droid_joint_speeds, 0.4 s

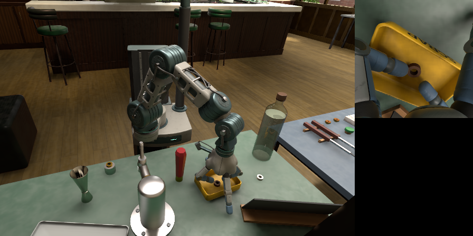R joints 14 -56 19 108 0 53 -49, 496 207 927, 0 0 -100, -2 100 0, 29, tips 0 -24 127, 118 0 143, 0 24 127, -117 0 144. Torso joints 582. Base. Camera 987 -54 1556, -82 16 -55, 17 98 4

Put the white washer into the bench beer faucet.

[-0.05, 0.05, -0.22, -0.16, 0.00, 0.38, -0.01, 0.81, 0.000, 0.000, 0.000, 0.004, 0.000, -0.004, 0.000, 0.003, 0.001, -0.004, 0.000, -0.004, 0.000, 0.000, 0.000, 0.000]
